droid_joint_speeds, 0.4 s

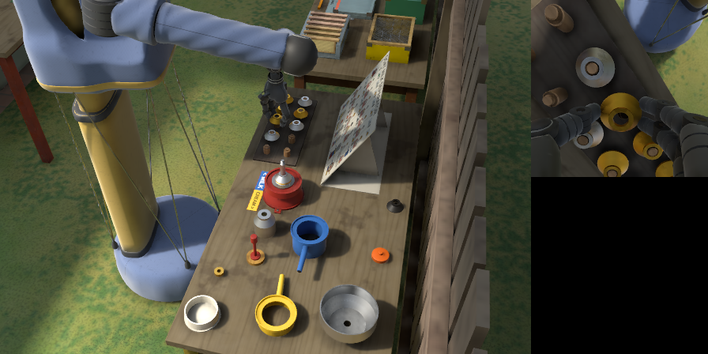R joints 79 7 -118 106 -65 -19 56, 524 103 52, 1 0 -100, -67 74 0, 51, tips 0 -37 176, 15 36 178, -15 37 178. Torso joints 880. Base. Camera 699 -1681 1507, -9 70 -71, 100 9 -4

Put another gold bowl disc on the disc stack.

[0.17, 0.30, 0.06, 0.27, -0.11, 0.15, -0.04, 0.76, 0.000, 0.000, 0.000, 0.000, -0.003, -0.003, 0.000, -0.001, -0.003, -0.001, 0.000, 0.000, 0.000]
